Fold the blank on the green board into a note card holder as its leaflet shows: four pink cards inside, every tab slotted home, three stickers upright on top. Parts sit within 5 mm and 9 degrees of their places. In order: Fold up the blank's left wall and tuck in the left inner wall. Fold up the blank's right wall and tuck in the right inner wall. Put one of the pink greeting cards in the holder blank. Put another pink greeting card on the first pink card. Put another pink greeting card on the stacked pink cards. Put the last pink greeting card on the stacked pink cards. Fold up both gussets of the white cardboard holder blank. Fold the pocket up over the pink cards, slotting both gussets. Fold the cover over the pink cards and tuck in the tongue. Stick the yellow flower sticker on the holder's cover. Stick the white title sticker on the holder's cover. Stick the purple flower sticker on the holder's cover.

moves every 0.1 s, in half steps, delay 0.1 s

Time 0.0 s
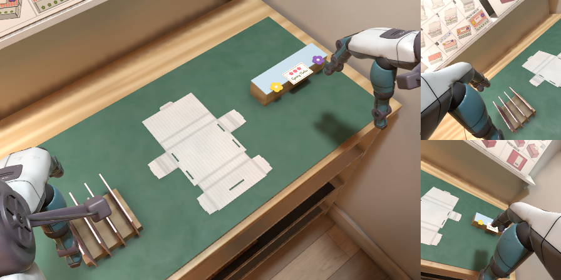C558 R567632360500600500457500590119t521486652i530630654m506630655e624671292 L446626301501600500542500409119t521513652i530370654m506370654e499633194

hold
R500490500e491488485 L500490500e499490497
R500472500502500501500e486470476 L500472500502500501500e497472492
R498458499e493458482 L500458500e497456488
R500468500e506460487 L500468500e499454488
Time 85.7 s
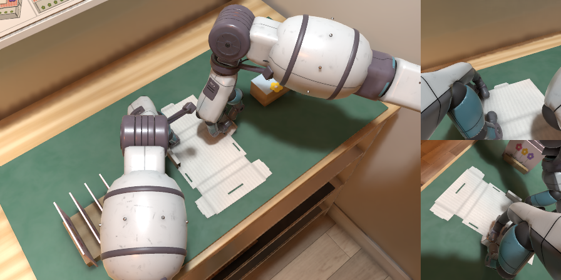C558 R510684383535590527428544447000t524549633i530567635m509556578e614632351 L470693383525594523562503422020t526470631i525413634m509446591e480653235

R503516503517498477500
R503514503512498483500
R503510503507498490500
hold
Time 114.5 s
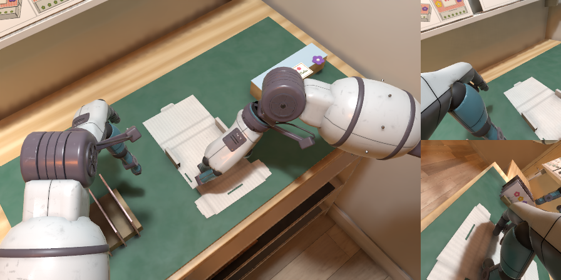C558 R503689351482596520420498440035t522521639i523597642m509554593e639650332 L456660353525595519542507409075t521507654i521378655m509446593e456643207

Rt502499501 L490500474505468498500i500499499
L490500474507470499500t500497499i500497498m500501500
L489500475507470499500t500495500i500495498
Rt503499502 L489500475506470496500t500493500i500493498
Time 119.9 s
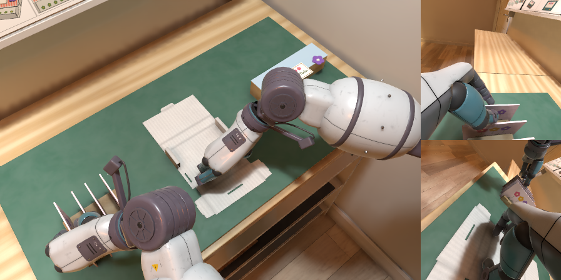C558 R503689351483596520420498440035t522520639i523596641m509554593e639650332 L434670309457576548572498569003t522459653i524425655m509446593e512674203

Ri500501500 Lt499497500i500504500
Lt500495500i501506500
Rt500500501 Li501506500
Lt500495500i501507500
Ri500501501 Lt500495500
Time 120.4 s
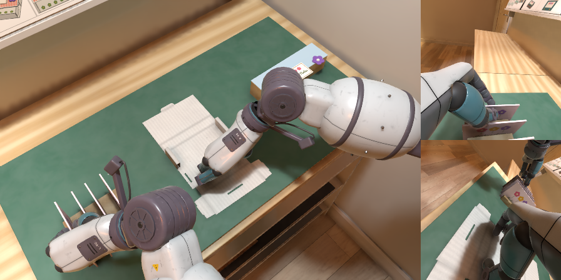C558 R503689351483596520420498441035t522520639i523596641m509554593e639650332 L434670309457577548572498569000t522455653i525430655m509446593e512674203

Li500504499
Lt500497499i501505498
Lt501492497i502510497m500500497
Lt501487495i502515495m500501496
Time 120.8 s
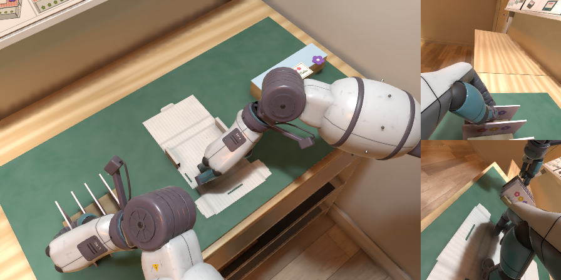C558 R503689351482596520420498440035t521520639i523596641m509554593e639650332 L434670309457576548572498569000t522452654i525433656m509446593e512674203

Lt501486495i502516495
Lt501486495m500500496
L499480502m500500496e489498504
L499440502t502485495m500500496e478494519
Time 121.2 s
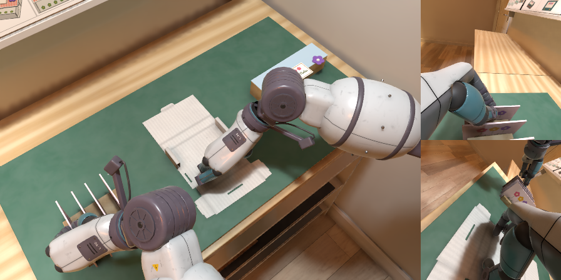C558 R503689351482596520420497440035t522520639i523596641m509554593e639650332 L434670309457576548572498569000t521452653i525435655m509447589e512674203

Rt500500501 L499408502t502485495m500500496e474490534
Rt499500501 L499402502e472486544
L509412509m500500496e476486549
L525426522500498500500e486486555
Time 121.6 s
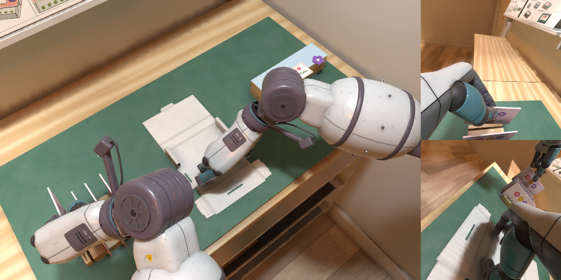C558 R503689351482596520420497440035t521520639i523596641m509554593e639650332 L434653309456576548572498569000t521453653i525436655m509446584e507672209

L548450541500500500500m500499497e503490558
L572476560499504497500e522492560
L580498571497514492500e531496553
Ri500502500 L575506573498526486500i502513495m500499498e526496540
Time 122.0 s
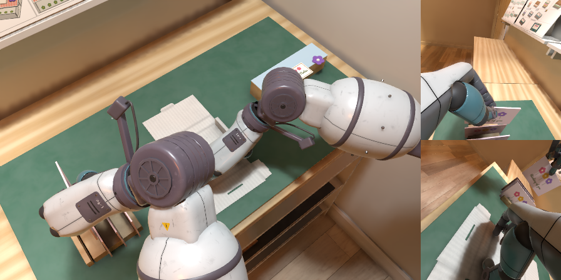C558 R503689351482596520420497441035t521520639i523596641m509554593e639650332 L442642315457576548572497569000t521453653i525436655m509446580e508670221

L560518568496542479500e514498522
L546526564496558470500e502498510
L536532562496568465500e493496506
L533532563496572461500t505483495i502510497e482492512
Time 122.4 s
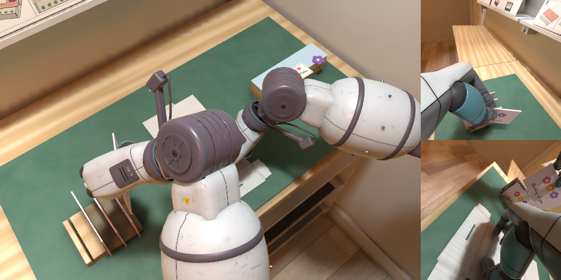C558 R503689351482596520420498441035t521521639i523597641m509554593e639650332 L459645332484583554588487545000t520454653i525437654m509444578e511669228

Ri500501501 L530534566496576461500
L530536566496576459500
Rt500499501 L533538569496576459500e441470529
L534538572496574459500e394454517
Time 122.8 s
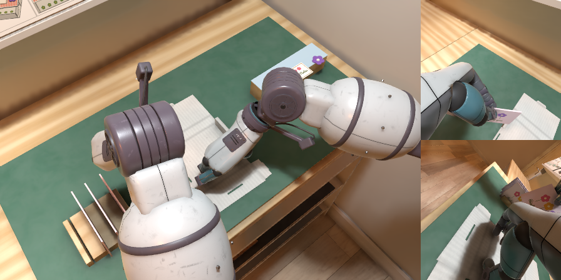C558 R503689351482596520420498441035t521520639i523597641m509554593e639650332 L469652346536582544592462496000t520453654i526437655m509444578e506666233

L529540568494564460500e375440515
Ri500500501 L529544563491554461500e391432528
L532548560487542461500e420432543
L533554558481530463500e444434556
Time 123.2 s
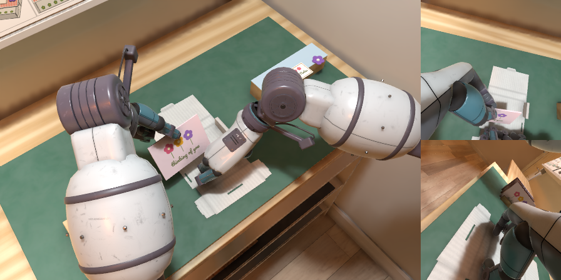C558 R503689351482596520420498441035t521520639i523596641m509554593e639650332 L479660359572569512567437460000t520453653i526437655m509444578e484653239

Rt500499501 L531560553475518467500t506483494e465436565
L530562551472508470500e479438572
Rt501499501 L521548538477500477500e490450557
L508526517487498490500e497476527
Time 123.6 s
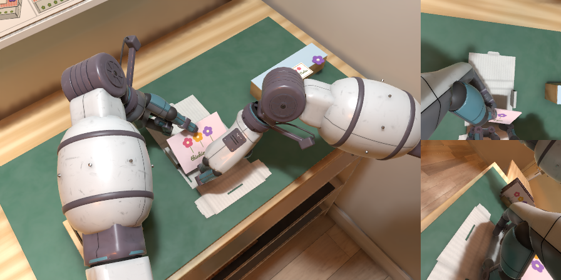C558 R503689351482596520420497440035t521520639i523596642m509554593e639650332 L488671369587548488542417464000t520453653i526437655m509444578e475639254

L498506504
Lt507483494
L497502501502498501500
Ri500501500
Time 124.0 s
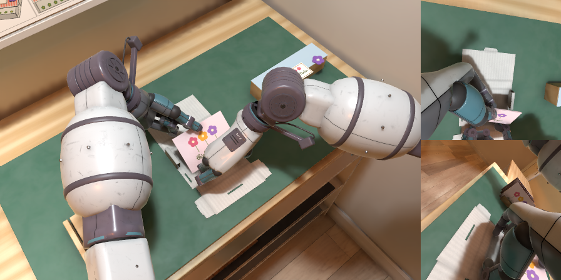C558 R503689351482596520420497440035t521520639i523596642m509554593e639650332 L489674371589544486538413469000t520453653i526437655m509444578e475636257

hold
L498506499492496503500e490490502
L499514493477488507500e475472507
L498518490469484510500t508483495i501510497e470464513
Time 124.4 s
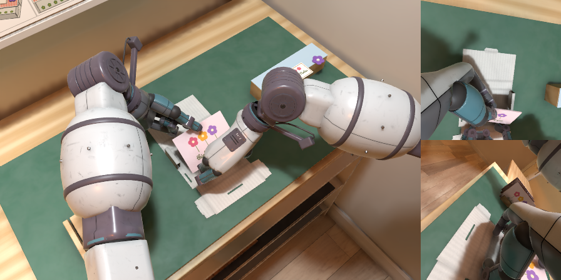C558 R503689351482596520420498440035t521520639i523597641m509554593e639650332 L489675371589544487539413471000t520453653i526437655m509444578e474635257

L498520490469486510500e474466515
L500520491477492507500e482474512
L498516495489496504500e488484503
L499512497501500503500t504492498i500506498e490496493
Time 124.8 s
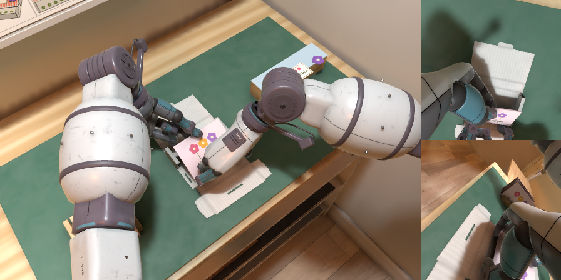C558 R503689351482596520420498440035t521520639i523597641m509554593e639650332 L489679368587548486547412494000t521452653i526435655m509444578e469629259

Rt501499502 L501510498508500506500t500501500i500501500e491508481
L502510501513500510500i501500500e490516474
L502508501515500511500t500501500i501500500
L504508502517500512500
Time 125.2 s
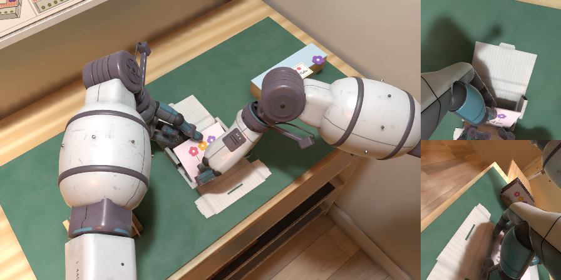C558 R503689351483596520420498440035t522520640i523597641m509554593e639650332 L489681368584552488551415490000t520453653i526434656m509444578e467629256

L504506502520500513500t500501500i499500500
L503504499521500516500t501503500i499497500
L503506497523500517500t501508500i498491499m500501505
L503506499523500517500t501503499i499493499
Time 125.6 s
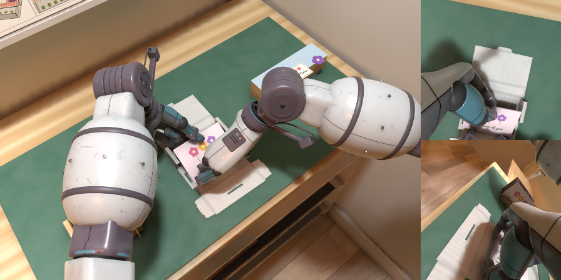C558 R503689351483596520420498441035t521521640i523597642m509554593e639650332 L490683368578562496560423478000t520455653i525432656m509444578e464634248

Rt500498501 L505506498522500514500t501505499i499491498m500500507
L503504499522498514500t500499500i499499500m500500503
L503504499524498515500t500503500i499499500m500500503
L503504499522500514500t500505500i499497500m500500503
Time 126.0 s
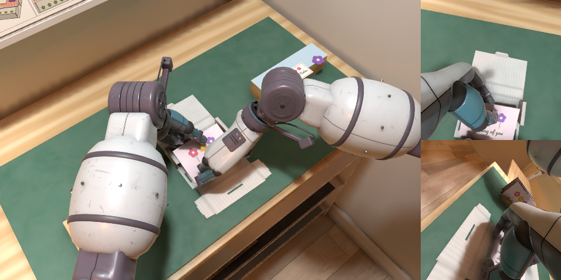C558 R503689351483596520420498440035t521520640i523597641m509554593e639650332 L490684368570571508569436466005t521460653i524424655m509445585e463638239

L502504501520500513500t500509500i499492499
L501504503520500513500t501503500i500497500m500500503
L499504502518500513500t500504500i499496500m500500503e496508470
L499504502517500512500t500504500i499497500
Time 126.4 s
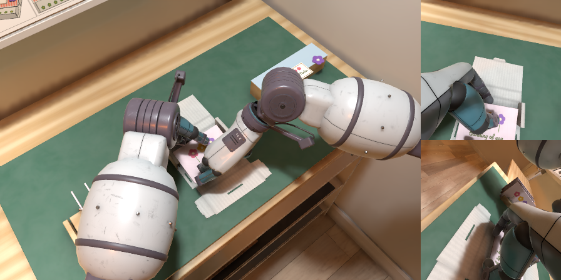C558 R503689351483596520420498441035t521520639i523596641m509554593e639650332 L490684369562576519575450457014t521467653i523419654m509445588e463642231

L498502505515500511500t500506500i499494500m500500503
L498508504512500508500t500503500i499497500
L498504505512498508500t500503500i499497500m500500502
L496504505508498506500t500501500i500498500
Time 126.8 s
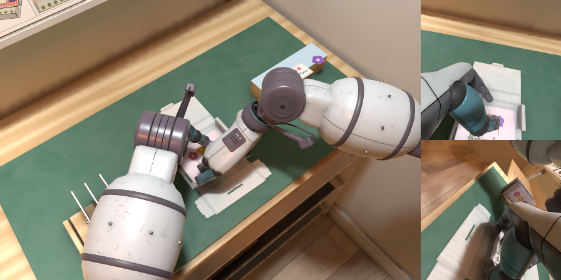C558 R503689351483596520420498441035t521520639i523596641m509554593e639650332 L490685370556578528578461452020t521471653i523415655m509445592e462643227

Lt500500501
Rt501499501 Lt500499500
Ri499500500 L499502502
hold
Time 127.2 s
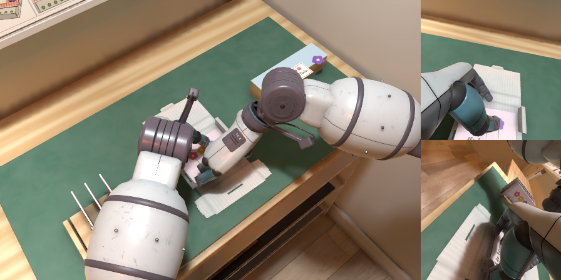C558 R503689351483596520420498441035t521520639i523596641m509554593e639650332 L490685370554578531580465451021t521471653i523413655m509445593e463644226

L498484499500498500500
L496450494501494503500
L488430482502484505500t500499500i500502500e484490491
L481436463500468509500t501496499i501505499m500501498e489498480
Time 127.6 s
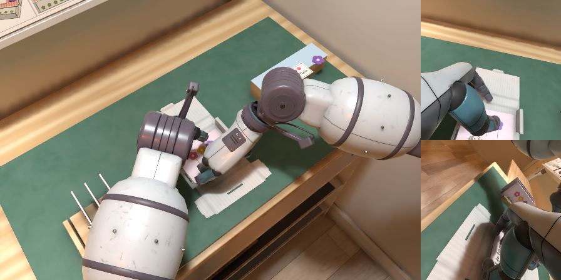C558 R503689351483596520420498440035t521520639i523597641m509554593e639650332 L489678369551579534582466453021t521471653i523413655m509445593e462644225

Rt501498502 L471448443502450514500t500501500i500501500m500501500e502512470
L462456428503436517500t500497500i500503500m500500499e515524467
L459462420504426519500t500501501i500499501m500500501e525528478
L457468420504422521500i500501500e531528494
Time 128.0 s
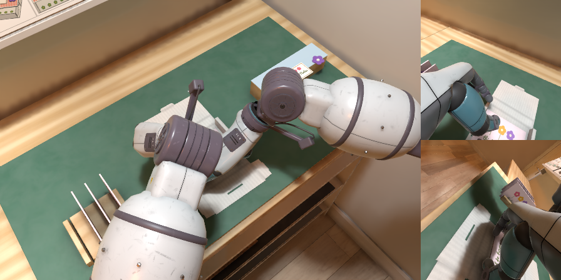C558 R503689351483596520420498440035t521520640i523596641m509554593e639650332 L481666357526582551596476489017t521469653i523416655m509446592e462646219

L458468422503422523500t500496499i500506499m500500499e535526509
L458470422503422523500t500499500i499500500m500500501e535522520
Rt501499501 L456474430502432521500i500501500e563540517
L459484445502450516500t500500501i500498501e613572506
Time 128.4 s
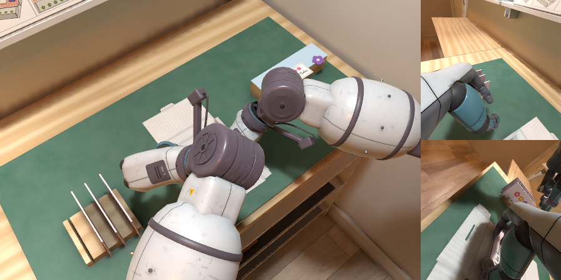C558 R503689351483596520420498440035t521520640i523596641m509554593e639650332 L469659340482580558590490542014t522467653i523418655m509446592e469651218

L459494449500460511500i500499500e638580500
L453500444498466510500i500501500e609558491
Ri500499500 L434502436500472511500t500499500i500501500e570536476
L424510435500480509500t500497499i500502499e543524462
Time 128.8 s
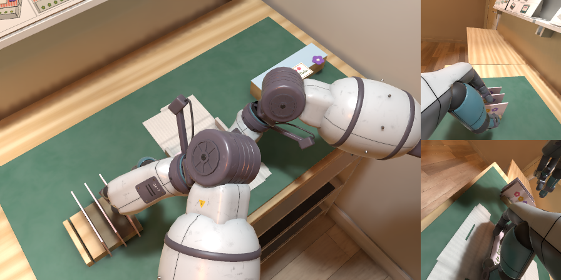C558 R503689351482596520420498440035t521521639i523597641m509554593e639650332 L459656327462578550576495564014t521467654i523418655m509446593e492665218

L425518443499488506500t500498500i500501500e534520458
L436520456t500497500i500503500e515512461
L451524472499498502500t500497500i500503500m500500499e509508469
L466526487t500499500i500501500m499500500e514508482
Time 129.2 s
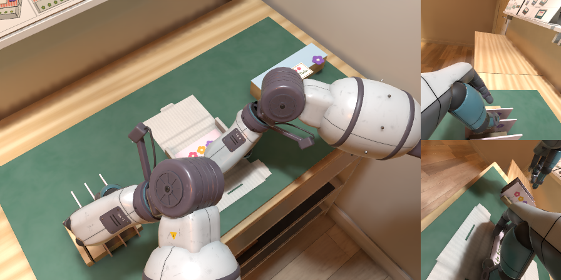C558 R503689351483596520420498440035t521520639i523596641m509554593e639650332 L444660316457577548572497569011t522464653i523420655m509446593e499669209

L480528500t499497500i500503500
L491526505t500497499i501503499m500500499
L496512505t500499500i500501500m501500500
Lt500499500i500501500
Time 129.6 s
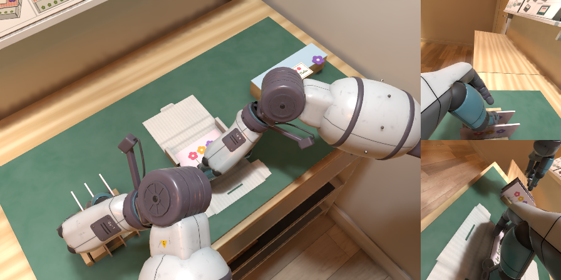C558 R503689351483596520420498440035t521520639i523596641m509554593e639650332 L440664316456576547572498570006t521461653i524424654m508446592e501670207

Lt500495499i500505499m500500499
Lt500499500i500501500m499500500
L500504500t500496499i500503499m499500499
L506506496t500502501i500497501m500500501
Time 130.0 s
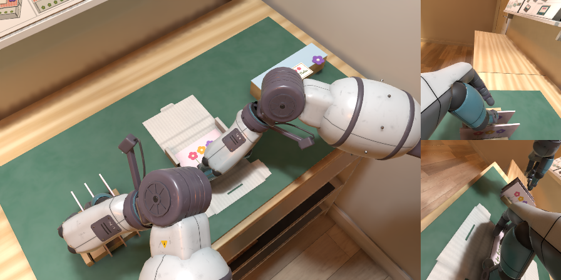C558 R503689351483596520420498440035t521520639i523596641m509554593e639650332 L440664316456576548572498570002t521458653i524426654m508446592e501670207

L509510495
L505518498t500498500i500502500m500500499
L501524503t500499500i500501500m500499500
L498524504t500496499i500503499
